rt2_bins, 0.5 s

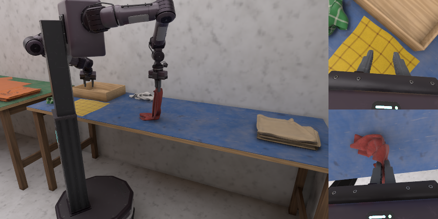R 429 -128 208, 0 0 -100, 54 -84 0, 5. L 130 421 156, 8 46 -88, 94 -32 -8, 43. Base. Camera -232 -1310 576, 48 81 -35, 86 -51 0

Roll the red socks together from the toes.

0 153 103 93 128 128 137 248 128 128 128 128 128 128 155 128 128 128
